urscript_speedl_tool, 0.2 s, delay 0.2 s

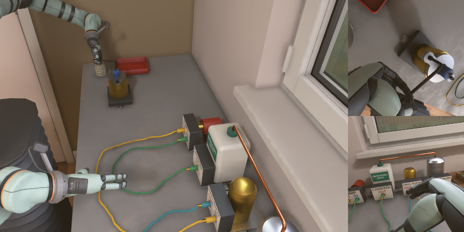R -163 555 457, 21 62 76, 97 -2 -25, 81, tips 13 -10 103, 18 89 104, 3 90 105. L -320 600 1106, 18 5 -98, -4 -100 -6, 0, tips 16 -32 91, 16 -43 92, 6 -38 52. Base. Camera 751, 1 63 78, 100 -1 0

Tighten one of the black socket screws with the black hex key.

speedl(in_tool([0.000, 0.000, 0.000, 0.00, 0.00, 0.00]), a=5) # right
rq_move(0) # right
set_thumb([0.000, 0.000, 0.000]) # right
set_index([0.000, 0.000, 0.000]) # right
set_middle([0.000, 0.000, 0.000]) # right
speedl(in_tool([0.000, 0.019, -0.002, 0.00, 0.00, 0.00]), a=5) # left
rq_move(254) # left
set_thumb([-0.006, 0.027, 0.020]) # left
set_index([-0.004, -0.022, 0.022]) # left
set_middle([0.000, 0.000, 0.000]) # left
set_base([0.000, 0.000, 0.00])
